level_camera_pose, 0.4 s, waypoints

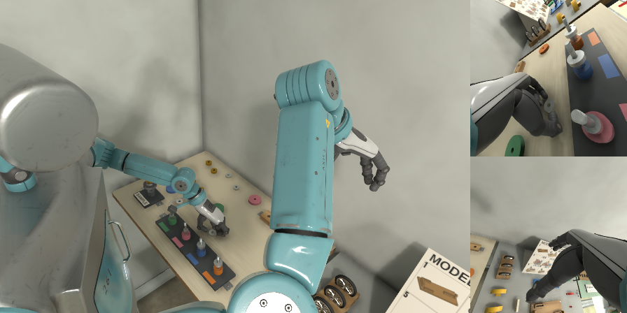R 201 375 440, 0 100 0, 98 0 22, 96, tips 15 -12 123, 21 106 124, 4 106 125. L -50 871 748, -1 100 1, -94 -1 33, 21, tips 17 -22 106, 17 -72 108, 6 -44 74. Base. Camera 1670, 2 59 81, 100 -3 0
R550594360500600500598500522096t500500500i500500500m500500500 L487718437499600501406499533021t500500500i500500500m500500500 B500500500

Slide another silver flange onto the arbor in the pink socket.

L487719437499600501406499533016t500495500i500505500
